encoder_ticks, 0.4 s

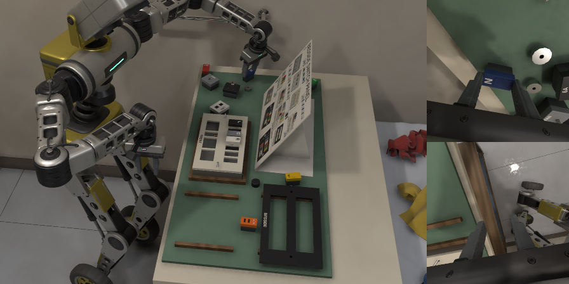R joints 94 55 -94 132 91 -88 -33, 320 -180 131, 0 0 -100, -94 -34 0, 40. L joints 96 82 -112 86 -92 88 -15, 340 534 55, -23 8 -97, -32 -95 0, 47. Torso joints 403. Base. Camera 1015 -1145 1311, -33 66 -67, 89 45 1
3122,2676,976,3553,3089,1047,1672,40,3143,2981,770,3024,1006,3044,1878,47,403,0,0,2048

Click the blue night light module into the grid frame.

3119,2676,974,3554,3085,1049,1672,40,3149,2983,776,3027,1005,3056,1878,37,405,0,0,2048
